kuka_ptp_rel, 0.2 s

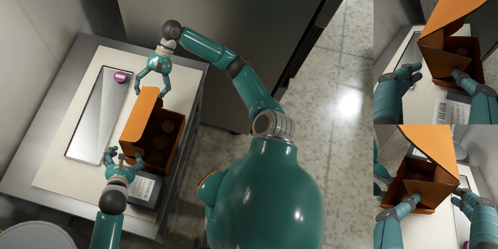R joints 43 60 3 94 110 -95 19, 466 -272 204, 11 78 -62, 95 10 30, 60, tips 0 -39 146, 12 38 147, -12 38 147. L joints 92 60 -69 117 86 -39 90, 458 -37 199, 28 -73 -62, -96 -21 -19, 58, tips 0 40 145, 12 -35 147, -12 -35 147. Torso joints 477. Base. Camera 173 194 1186, 12 -37 -92, -95 -32 1

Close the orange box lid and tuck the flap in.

R: PTP_REL {A1 0.04, A2 0.03, A3 0.05, A4 0.23, A5 0.03, A6 0.08, A7 0.19}
R: GRIP(61.0)
L: PTP_REL {A1 -0.68, A2 -1.40, A3 1.19, A4 -4.23, A5 9.85, A6 -0.47, A7 -16.58}
L: GRIP(63.6)
L: SET_thumb({thumb_x 0.0, thumb_y 1.2, thumb_z 0.0})
L: SET_index({index_x 0.0, index_y -1.4, index_z 0.0})
L: SET_middle({middle_x 0.0, middle_y -1.4, middle_z 0.0})
